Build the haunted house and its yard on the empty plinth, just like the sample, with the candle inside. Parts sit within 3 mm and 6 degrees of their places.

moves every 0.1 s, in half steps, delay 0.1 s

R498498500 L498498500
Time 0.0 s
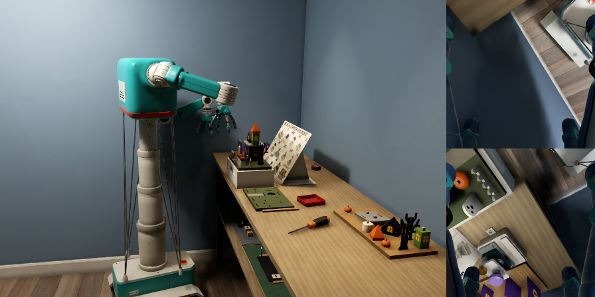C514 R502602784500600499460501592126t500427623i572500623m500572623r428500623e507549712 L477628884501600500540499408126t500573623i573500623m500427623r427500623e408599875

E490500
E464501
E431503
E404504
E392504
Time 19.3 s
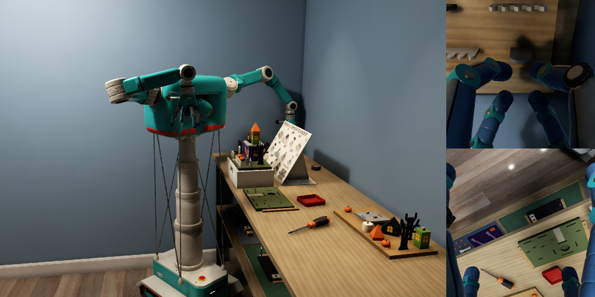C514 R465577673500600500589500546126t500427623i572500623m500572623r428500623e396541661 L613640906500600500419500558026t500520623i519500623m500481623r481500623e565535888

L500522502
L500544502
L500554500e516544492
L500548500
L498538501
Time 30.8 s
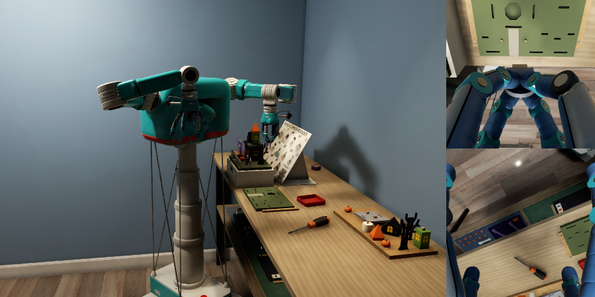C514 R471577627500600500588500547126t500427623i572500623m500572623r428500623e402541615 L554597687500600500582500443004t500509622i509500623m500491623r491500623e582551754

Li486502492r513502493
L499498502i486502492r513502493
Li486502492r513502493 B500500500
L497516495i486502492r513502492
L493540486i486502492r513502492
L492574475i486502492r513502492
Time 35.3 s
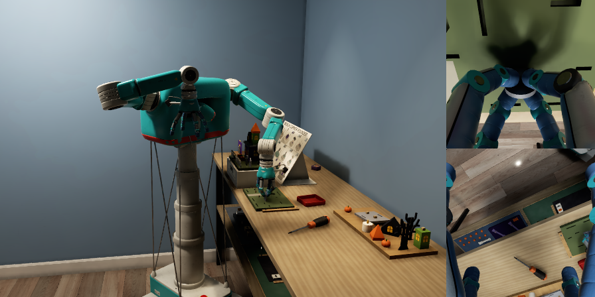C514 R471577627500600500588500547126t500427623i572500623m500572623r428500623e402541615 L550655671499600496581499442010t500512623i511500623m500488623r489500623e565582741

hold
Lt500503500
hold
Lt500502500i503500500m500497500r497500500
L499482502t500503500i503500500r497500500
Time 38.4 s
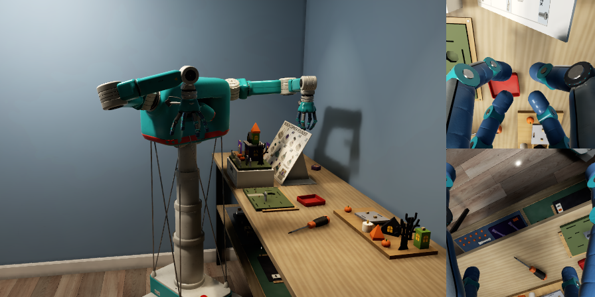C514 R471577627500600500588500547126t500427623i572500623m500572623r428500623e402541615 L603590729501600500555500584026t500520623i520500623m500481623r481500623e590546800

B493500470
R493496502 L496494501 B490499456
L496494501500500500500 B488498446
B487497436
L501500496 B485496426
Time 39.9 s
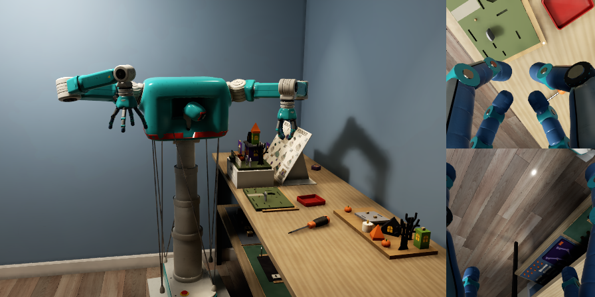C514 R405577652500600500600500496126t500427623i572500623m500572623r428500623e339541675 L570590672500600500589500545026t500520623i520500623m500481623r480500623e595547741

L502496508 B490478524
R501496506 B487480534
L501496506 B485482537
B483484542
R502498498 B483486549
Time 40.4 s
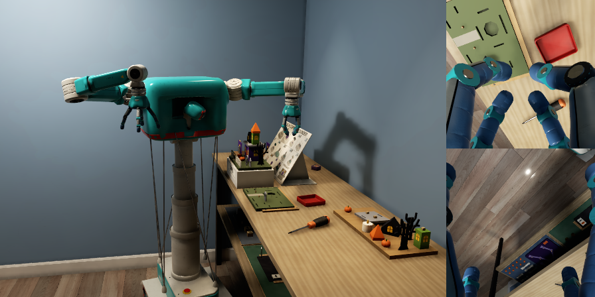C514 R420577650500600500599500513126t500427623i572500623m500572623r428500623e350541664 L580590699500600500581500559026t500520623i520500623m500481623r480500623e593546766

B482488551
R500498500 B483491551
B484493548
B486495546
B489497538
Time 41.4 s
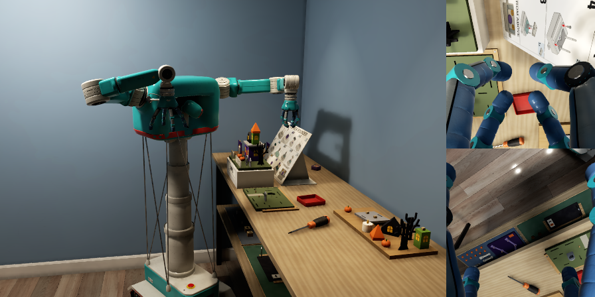C514 R446577655500600500592500540126t500427623i572500623m500572623r428500623e376541647 L586590746500600500561500579026t500520623i520500623m500481623r480500623e578546818

hold
hold
hold
hold
hold
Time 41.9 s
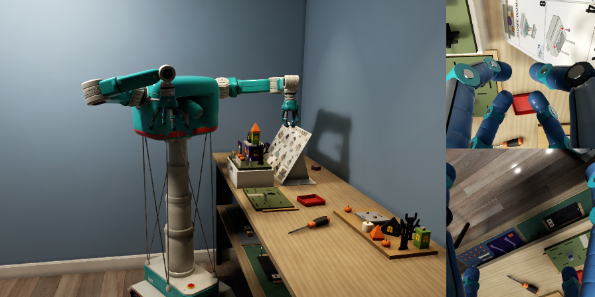C514 R446577655500600500591500541126t500427623i572500623m500572623r428500623e377541647 L586590747500600500560500580026t500520623i520500623m500481623r480500623e577546818

hold
L496498522500488500500 B500500500
L491498547500472500500
L489496579500458500500
L489496602500450500500
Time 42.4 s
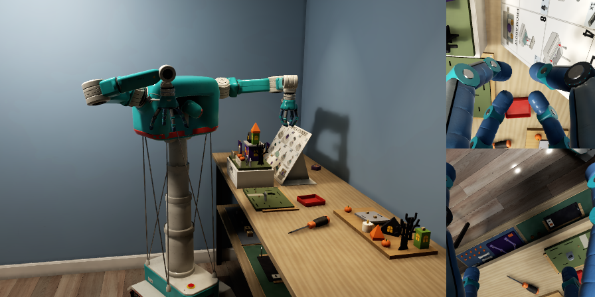C514 R447577655500600500591500541126t500427623i572500623m500572623r428500623e377541647 L585590753500600500549500587026t500520623i520500623m500481623r480500623e577546823

L494496617500444500500
L498498626500444500500
L501496631500446500500
L505496631500450500500
L511496632500454500500
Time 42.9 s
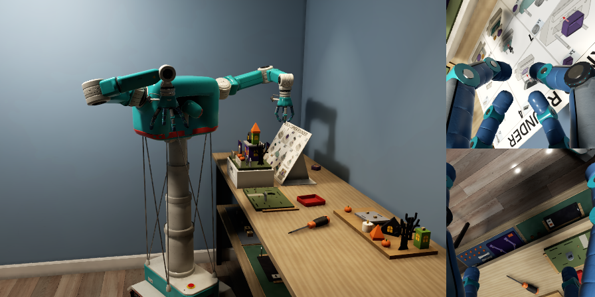C514 R447577655500600500591500541126t500427623i572500623m500572623r428500623e377541647 L585590786500600500500500600026t500520623i520500623m500481623r480500623e565533853

L514496629500456500500
L516496629500458500500e416436545
L520496630502458500500e422448534
L522496630500460500500e435458522
L522498630500464500500
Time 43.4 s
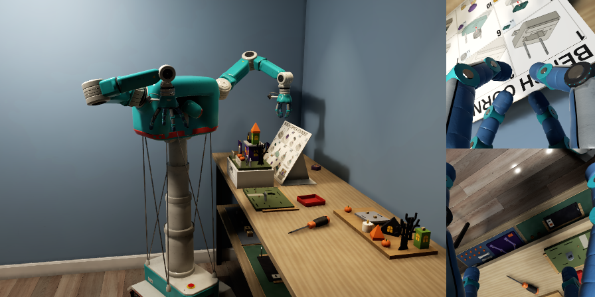C514 R446577655500600500591500541126t500427623i572500623m500572623r428500623e377541647 L589590821500600500459500591026t500520623i520500623m500481623r480500623e542514869

L522502628500466500500
L523514625502466500500
L521540612502470500500
L518570595500476500500
L517592581500480500500
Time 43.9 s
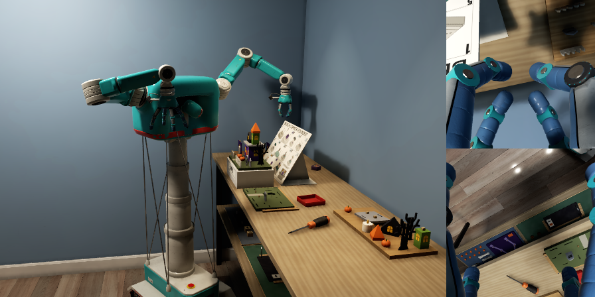C514 R446577655500600500591500541126t500427623i572500623m500572623r428500623e377541647 L596597854500600500434500575026t500520623i520500623m500481623r480500623e533509872

L517604572502482498500
L513606568502484498500
L514608566500484500500
L514604564500486500500
L513596560502486498500
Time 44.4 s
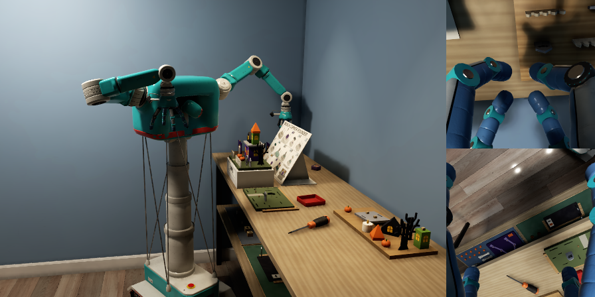C514 R446577655500600500591500541126t500427623i572500623m500572623r428500623e377541647 L600626873500600499422500563026t500520623i520500623m500481623r480500623e546521870

L511574547502490498500
L508548532500494498500
L503522517500496500500
L499506506500498500500
hold
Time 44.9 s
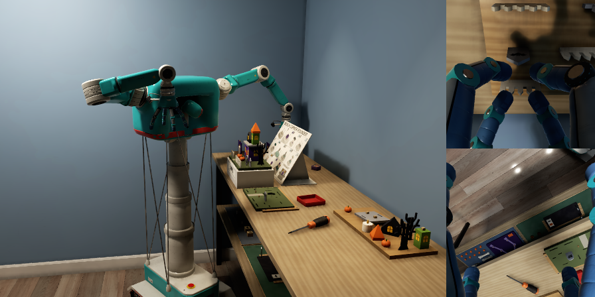C514 R446577655500600500591500541126t500427623i572500623m500572623r428500623e377541647 L603641882500600500418500557026t500520623i520500623m500481623r480500623e556534866

hold
hold
hold
L500496498
hold
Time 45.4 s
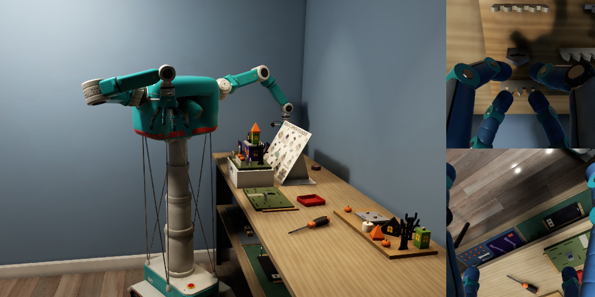C514 R446577655500600500591500541126t500427623i572500623m500572623r428500623e377541647 L603641882500600500418500557026t500520623i520500623m500481623r480500623e556534866

L500498498
hold
hold
hold
L500522500
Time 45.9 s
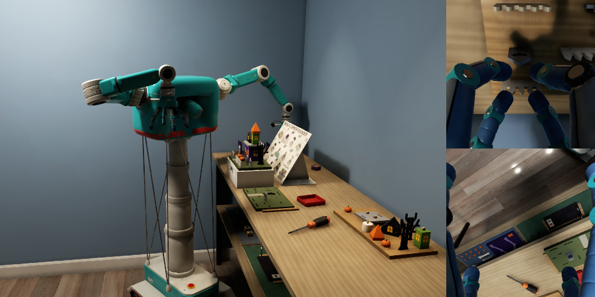C514 R446577655500600500591500541126t500427623i572500623m500572623r428500623e377541647 L603641882500600500418500557026t500520623i520500623m500481623r480500623e556534866

L500544498500502500500
L500552498
L500548500
L500538500
L500526502
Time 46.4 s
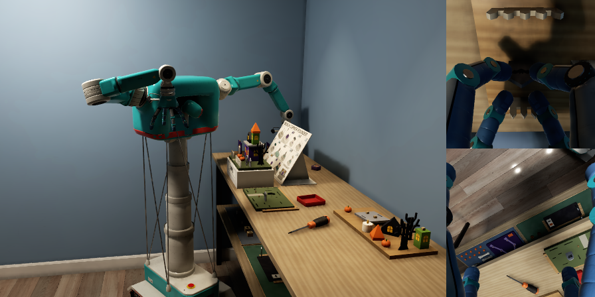C514 R447577655500600500591500541126t500427623i572500623m500572623r428500623e377541647 L603653881500600500418500558026t500520623i520500623m500481623r480500623e560542863

L500512502
hold
hold
Lt500497500i496500500m500503500r504500500
Lt500496500m500504500
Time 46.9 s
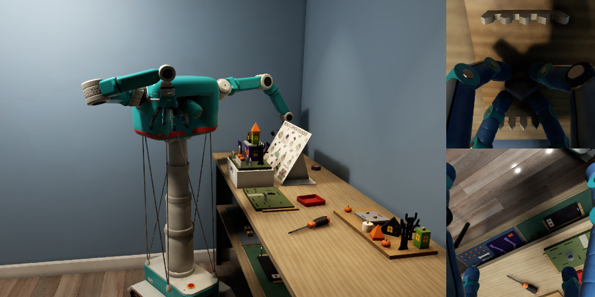C514 R446577655500600500591500541126t500427623i572500623m500572623r428500623e377541647 L603655882500600500418500558026t500520623i520500623m500481623r481500623e561545862

Li496500500m500504500r504500500
Lt500496500i495500500m500505500r505500500
Lt500496500i495500500m500505500r505500500
Lt500496500i495500500m500505500r505500500
Lt500496500i495500500m500505500r505500500
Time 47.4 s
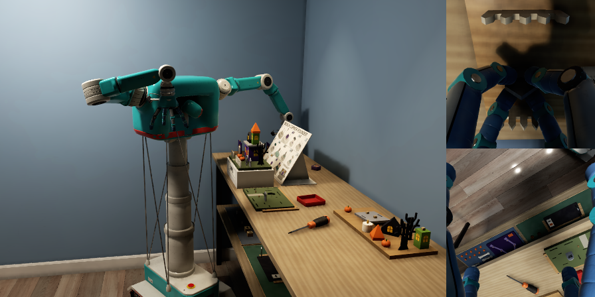C514 R446577655500600500591500541126t500427623i572500623m500572623r428500623e377541647 L603655882500600500418500558013t500514623i513500623m500487623r487500623e561545862

Lt500496500i495500500m500505500r505500500
Lt500496500i497500500m500503500r505500500
Lt500498499i496500498m500504498r504500498
Lt500495497i490500494m500510494r510500494
Lt500492494i485500490m500515490r515500490
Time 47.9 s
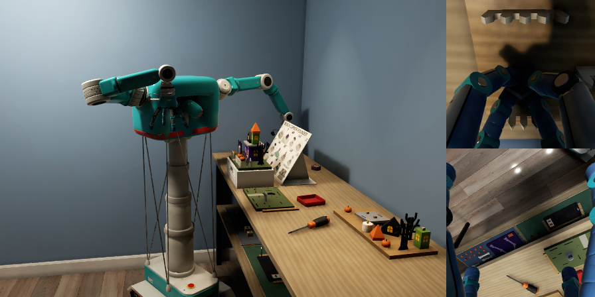C514 R446577655500600500591500541126t500427623i572500623m500572623r428500623e377541647 L603655882500600500418500558007t500511623i510500624m500490624r490500624e561545862

L498494500t500491494
L498476500t500492495m500513492r513500492
L502454498r512500493
L516428489i487500493
L534410474
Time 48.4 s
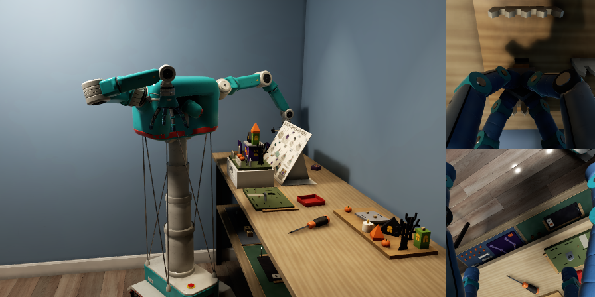C514 R446577655500600500591500541126t500427623i572500623m500572623r428500623e377541647 L604648881500600500418500558005t500509622i509500622m500492622r492500622e560541863

L545402458
L547400446
L543398437
L535400433
L526400428
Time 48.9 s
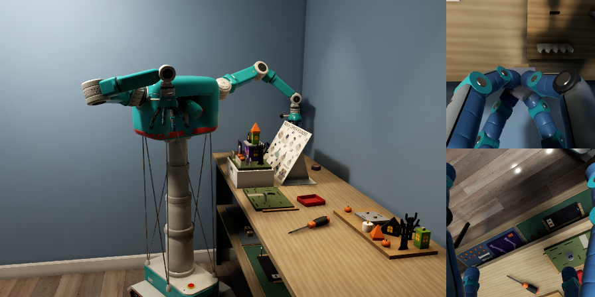C514 R446577655500600500591500541126t500427623i572500623m500572623r428500623e377541647 L615622867500600500418500558005t500509622i509500622m500492622r492500622e554529866

L519400422
L510406414
L504416407
L496424402
L489430396
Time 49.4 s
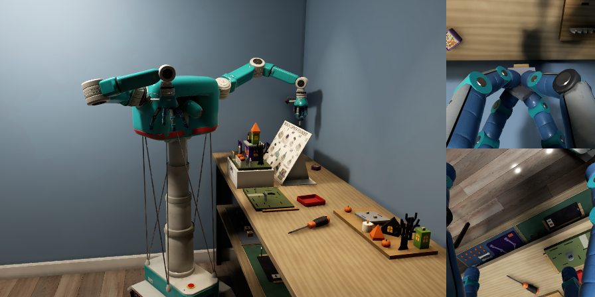C514 R446577655500600500591500541126t500427623i572500623m500572623r428500623e377541647 L618597844500600500418500558005t500509622i509500622m500492622r492500622e552524866

L480436390
L474446389
L470462390
L469478396
L473488419
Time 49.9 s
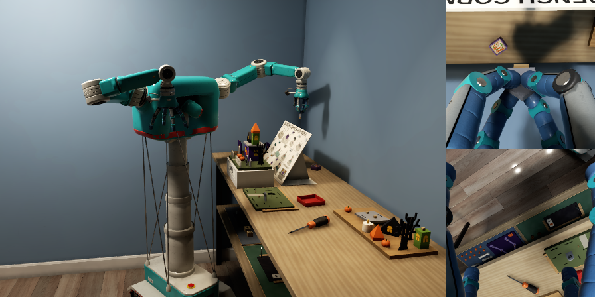C514 R446577655500600500591500541126t500427623i572500623m500572623r428500623e377541647 L612583815500600501419500558005t500509622i509500622m500492622r492500622e556525862

L478492445
L489496473
L495496493
hold
L500498502
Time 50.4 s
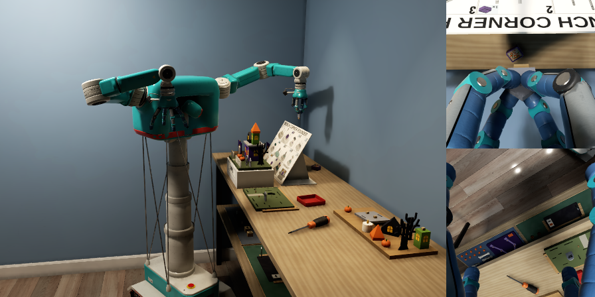C514 R446577655500600500591500541126t500427623i572500623m500572623r428500623e377541647 L608582804500600500419500558005t500509622i509500622m500492622r492500622e560527858

Li486501492m501512493
hold
hold
L500500502
hold
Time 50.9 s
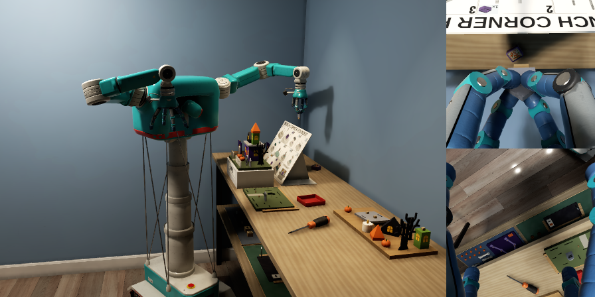C514 R446577655500600500591500541126t500427623i572500623m500572623r428500623e377541647 L608582804500600500419500558005t500509622i509500622m500492622r492500622e560527858

L500498502
hold
hold
B502500496
B509500483
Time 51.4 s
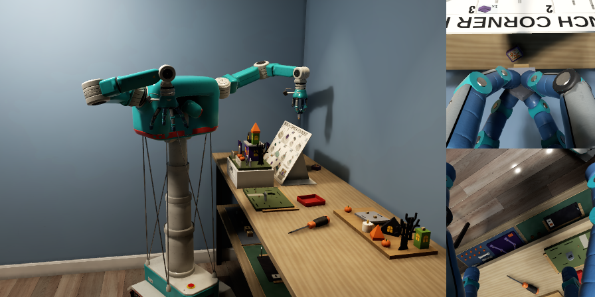C514 R446577655500600500591500541126t500427623i572500623m500572623r428500623e377541647 L608582804500600500419500558005t500509622i509500622m500492622r492500622e560527858

Li486501492m501512493r512501492 B518499465
R499500496 L501498494i486501492m501512493r512501492 B526499450
L501498490i486501492m501512493r512501492 B531499441
Li486501492m501512493r512501493 B533498434
Li486501492m501512493r512501493 B532496438
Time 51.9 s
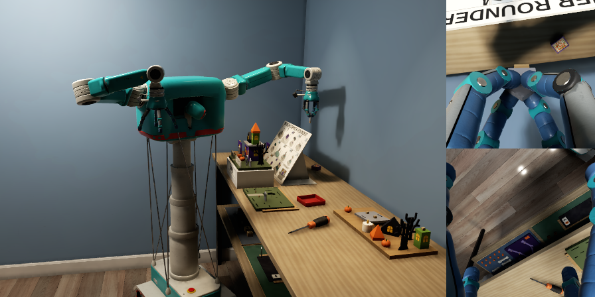C514 R435577646500600500597500526126t500427623i572500623m500572623r428500623e367541648 L619582767500600500429500570005t500509622i509500622m500492622r492500622e576527834

Li486501492m501512493r512501493 B527494453
Li486501492m501512493r512501493 B520493475
Li486501492m501512493r512501493 B512491497
R503494508 L500496512i486501492m502512493r512501493
R499494508 Li486501492m502512493r512501493
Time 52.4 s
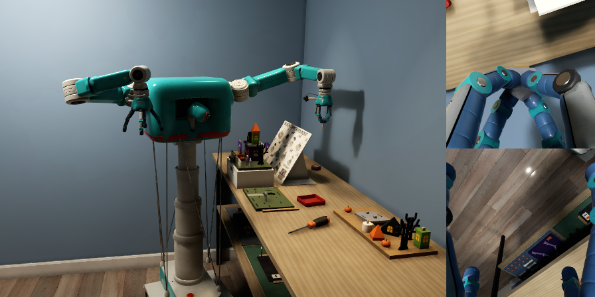C514 R424577639500600500599500511126t500427623i572500623m500572623r428500623e354541654 L624582731500600501440499580005t500509622i509500622m500492622r492500622e594527798

Li486501492m502512493r512501493
Li486501492m502512493r512501493
Li486501492m502512493r512501493
Li486501492m502512493r512501493
Li486501492m502512493r512501493
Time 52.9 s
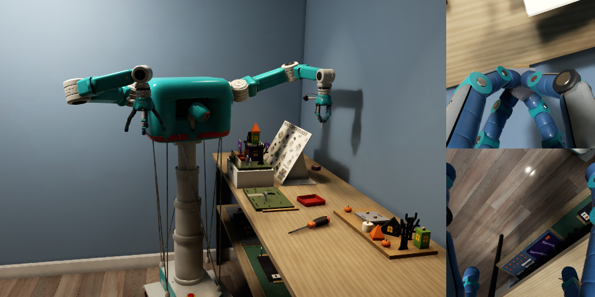C514 R425577639500600500599500512126t500427623i572500623m500572623r428500623e356541652 L624582734500600500439500579005t500509622i509500622m500492622r492500622e594527800

Li486501492m502512493r512501493
Li486501492m502512493r512501493
Li486501492m502512493r512501493 B500500500
L491506489i486501492m502512493r512501493
L475520473500496500500i486501492m502512493r512501493
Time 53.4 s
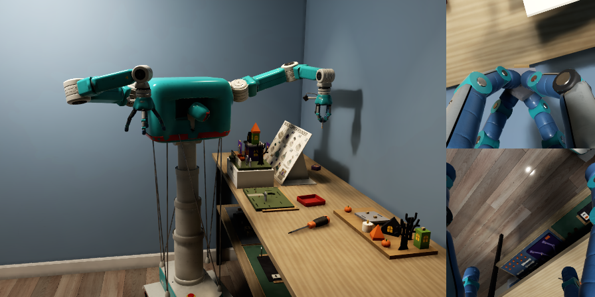C514 R425577639500600500599500512126t500427623i572500623m500572623r428500623e357541651 L624582734500600500439500579005t500509622i509500622m500492622r492500622e594527800

L455538453500494500500i486501492m502512493r512501494
L438552434500492500500i486501492m502512493r512501494
L431562421500492500500i486501492m502512493r512501493
L426566414500490500500i486501492m502512493r512501493
L424566416500490500500i486501492m502512493r512501493
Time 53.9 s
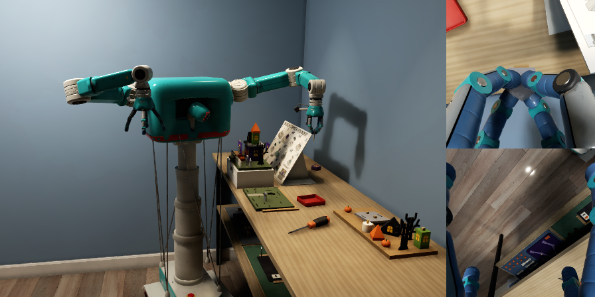C514 R425577639500600500599500512126t500427623i572500623m500572623r428500623e357541652 L609595718500600500434500575005t500509622i509500622m500491622r492500622e598533791

L425564418498492500500i486501492m502512493r512501493
L424564416498490498500i486501492m502512493r512501493e506544411
L426564416500490498500i486501492m502512493r512501493
L426564414500490500500i486501492m502512493r512501493
L427566417500490500500i486501492m502512493r512501493
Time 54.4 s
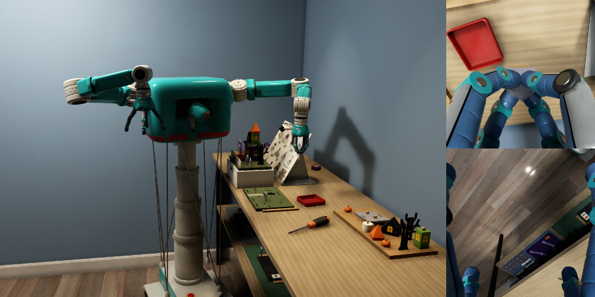C514 R425577639500600500599500512126t500427623i572500623m500572623r428500623e357541652 L589614694500600501428500569005t500509622i509500622m500491622r492500622e600546767

L425566418498492500500i486501492m502512493r512501493
L424564416498492500500i486501492m502512493r512501493
L424564416498490500500i486501492m502512493r512501493
L424564416498490500500i486501492m502512493r512501493
L427562419498492498500i486501492m502512493r512501493e434546409
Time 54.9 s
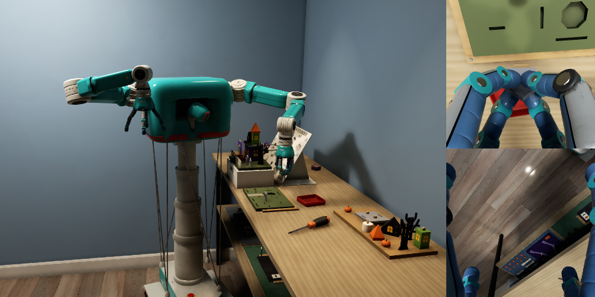C514 R425577639500600500599500512126t500427623i572500623m500572623r428500623e357541652 L568632671499600500422499562005t500509622i509500622m500491622r492500622e592562741

L429562421500492498500i486501491m502512493r512501493e424540414
L445552440498494500500i486501491m502512493r512501493
L468542467498496500500i486501492m502512493r512501493
L487526487i486501492m502512493r512501493
L494514497i486501492m502512493r512501493
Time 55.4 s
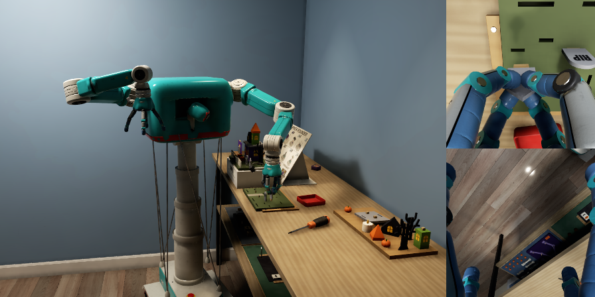C514 R425577639500600500599500512126t500427623i572500623m500572623r428500623e357541652 L554647655500600500418500557005t500509622i509500622m500491622r492500622e575572722

L496504498i486501492m502512493r512501493
L498500498i486501492m502512493r512501493
Li486501492m502512493r512501493
L500498502i486501492m502512493r512501493
Li486501492m502512493r512501493
Li486501492m502512493r512501493
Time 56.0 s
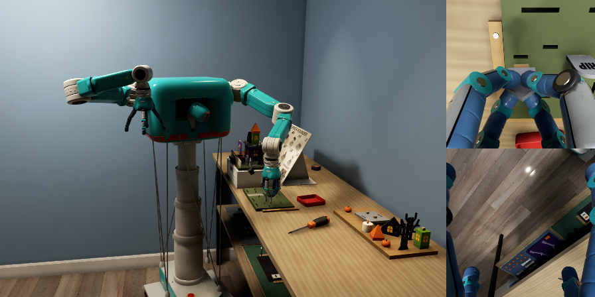C514 R425577639500600500599500512126t500427623i572500623m500572623r428500623e357541652 L553649654500600500418500557005t500509622i509500622m500491622r492500622e573574721

Li486501492m502512494r512501494
Li486501492m502512494r512501494
L498496500i486501492m502512493r512501493
L498494500i486501492m502512493r512501493
Li486501492m502512493r512501493
Li486501492m502512493r512501493
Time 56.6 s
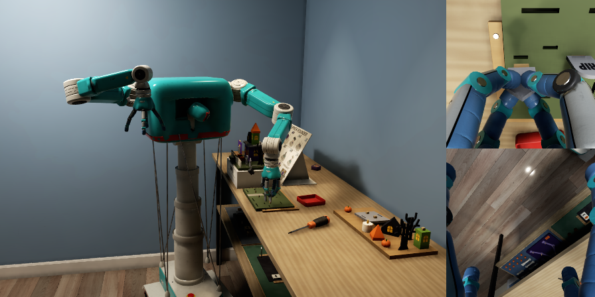C514 R425577639500600500599500512126t500427623i572500623m500572623r428500623e357541652 L553649654500600500418500557005t500509622i509500622m500491622r492500622e573574721

Li486501492m502512493r512501493
Li486501492m502512493r512501493
L498498502i486501492m502512493r512501493
L494500499502502496500i486501492m502512493r512501493
L492502497503504494500i486501492m502512493r512501493
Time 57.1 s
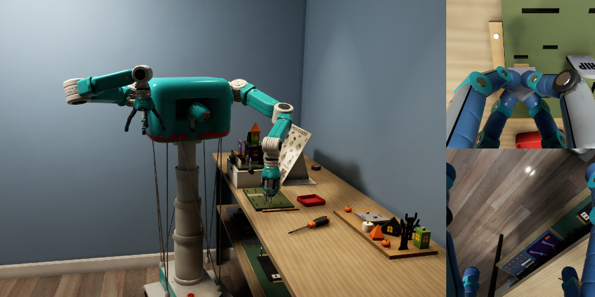C514 R425577639500600500599500512126t500427623i572500623m500572623r428500623e357541652 L553649654500600500418500557005t500509622i509500622m500491622r492500622e573574721

Li486501492m502512493r512501493
Li486501492m502512493r512501493
Li486501492m502512493r512501493
Li486501492m502512493r512501493
L498498502i486501492m502512493r512501493
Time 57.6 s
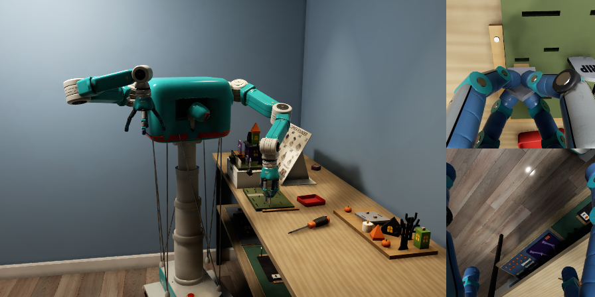C514 R425577639500600500599500512126t500427623i572500623m500572623r428500623e357541652 L552649654503600501419501559005t500509622i509500622m500491622r492500622e571574719

L498502502i486501492m502512493r512501493
L498504502i486501492m502512493r512501493
L498506502i486501492m502512493r512501493
L500506502i486501492m502512493r512501493
L500508502i486501492m502512493r512501493
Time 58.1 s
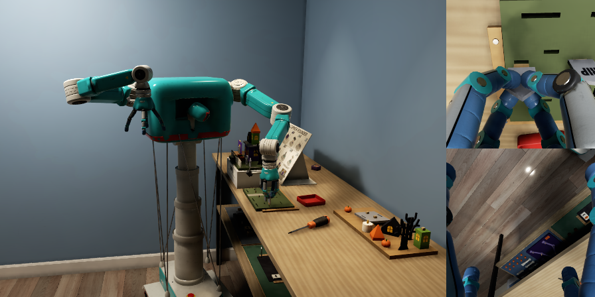C514 R425577639500600500599500512126t500427623i572500623m500572623r428500623e357541652 L552651654503600501419501559005t500509622i509500622m500491622r492500622e571575719

L500508502i486501492m502512493r512502493
L500508500i486501492m502512493r512502493
L498508500i486501492m502512493r512502493
L498506502i486501492m502512493r512502493
L500504502i486502492m502512493r512502493
